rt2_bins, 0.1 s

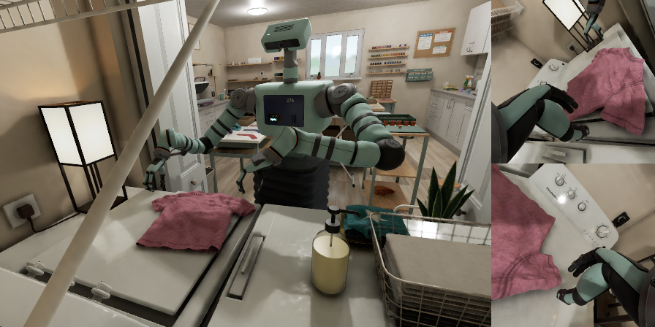R 535 -318 77, 10 1 -99, 99 13 10, 36, tips 13 15 104, 18 64 106, 3 64 105. L 444 61 118, 14 -11 -98, -76 63 -18, 35, tips 13 -16 104, 18 -63 105, 4 -64 105. Base. Camera 1015 464 470, -76 -55 -35, -57 82 -6

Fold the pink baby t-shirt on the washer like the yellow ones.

0 128 128 127 128 128 130 126 128 126 128 128 130 128 128 130 128 128 128 128 128 128 128 144 128 128 128 128 128 128 128 128 128 128 128 128
